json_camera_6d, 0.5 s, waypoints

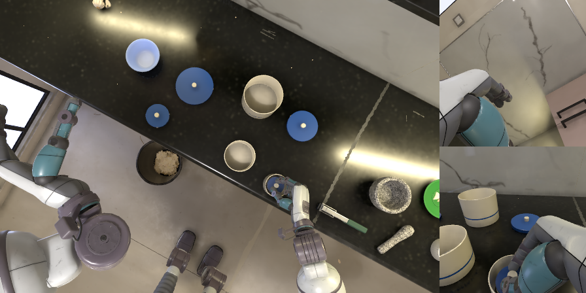R 209 145 1087, -47 -25 85, 50 -87 2, 3, tips 25 42 153, 24 76 155, 9 56 79. L -313 -61 502, -4 -99 12, 99 -5 -10, 119, tips 21 13 152, 30 -130 154, 6 -130 154. Camera 1158, 0 -6 -100
{"right": {"position": [0.209, 0.145, 1.087], "rotation": [-0.728, -0.432, -0.532, 0.497, -0.868, 0.024], "gripper": 0.003, "thumb": [0.025, 0.042, 0.153], "index": [0.024, 0.076, 0.155], "middle": [0.009, 0.056, 0.079]}, "left": {"position": [-0.313, -0.061, 0.502], "rotation": [-0.103, -0.118, -0.988, 0.994, -0.051, -0.098], "gripper": 0.119, "thumb": [0.021, 0.013, 0.152], "index": [0.030, -0.130, 0.154], "middle": [0.006, -0.130, 0.154]}}

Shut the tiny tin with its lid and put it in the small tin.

{"right": {"position": [0.209, 0.144, 1.071], "rotation": [-0.728, -0.432, -0.532, 0.496, -0.868, 0.024], "gripper": 0.010, "thumb": [0.025, 0.036, 0.153], "index": [0.023, 0.082, 0.155], "middle": [0.009, 0.056, 0.080]}, "left": {"position": [-0.313, -0.061, 0.502], "rotation": [-0.103, -0.118, -0.988, 0.994, -0.051, -0.098], "gripper": 0.119, "thumb": [0.021, 0.013, 0.152], "index": [0.030, -0.130, 0.154], "middle": [0.006, -0.130, 0.154]}}
